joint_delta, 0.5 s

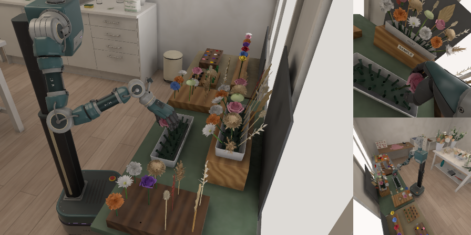R joints 5 28 -10 114 9 -72 38, 524 -227 162, 13 7 -99, 95 -28 10, 51, tips 15 14 124, 21 80 126, 4 79 125, -12 77 122, -29 80 110. Torso joints 886. Base. Camera 546 -1186 893, 2 81 -59, 100 0 3

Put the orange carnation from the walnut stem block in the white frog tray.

R503501501503502495499521t501489500i500510500m500511501r500514500l501512498
